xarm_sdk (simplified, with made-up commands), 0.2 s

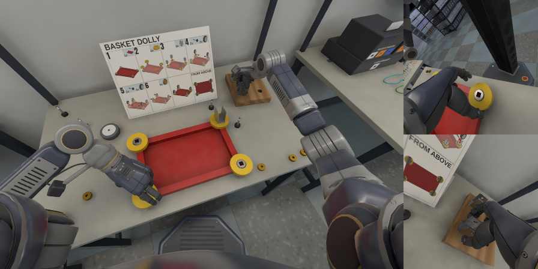R 697 -183 64, 0 0 -100, 98 18 0, 47, tips 15 16 125, 24 78 126, 6 79 126, -10 40 67, -21 40 59. L 231 182 80, -1 0 -100, 44 90 0, 89, tips 15 5 124, 24 -99 126, 7 -99 126, -10 -40 66, -21 -39 59. Base. Head 0 57. Camera 103 1 598, 54 0 -84, 0 -100 0
right.set_servo_cartesian([697.0, -183.1, 64.4, -179.9, 0.0, 100.5])
right.set_gripper_position(418)
right.move_thumb(15.0, 16.0, 124.8)
right.move_index(24.1, 77.8, 125.7)
right.move_middle(6.5, 78.6, 125.9)
right.move_ring(-9.7, 40.3, 66.6)
right.move_little(-21.0, 39.6, 59.1)
left.set_servo_cartesian([231.3, 182.4, 80.4, -179.8, -0.7, 153.6])
left.set_gripper_position(788)
left.move_thumb(14.6, 5.1, 124.3)
left.move_index(23.5, -98.9, 125.5)
left.move_middle(6.5, -98.8, 125.6)
left.move_ring(-10.1, -40.4, 65.8)
left.move_little(-21.4, -38.8, 59.4)
base.move(0.0, 0.0, 0.0)
head.move(0.1, 57.2)

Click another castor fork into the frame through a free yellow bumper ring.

right.set_servo_cartesian([696.9, -183.0, 64.5, -179.9, 0.0, 100.5])
right.set_gripper_position(330)
right.move_thumb(15.0, 22.5, 124.8)
right.move_index(24.1, 70.8, 125.7)
right.move_middle(6.5, 71.6, 125.9)
right.move_ring(-9.8, 40.4, 66.4)
right.move_little(-21.1, 39.6, 58.7)
left.set_servo_cartesian([231.2, 182.3, 80.4, -179.8, -0.7, 153.6])
left.set_gripper_position(787)
left.move_thumb(14.7, 5.0, 124.3)
left.move_index(23.5, -98.4, 125.5)
left.move_middle(6.5, -99.0, 125.6)
left.move_ring(-10.3, -40.1, 65.3)
left.move_little(-21.0, -38.8, 59.4)
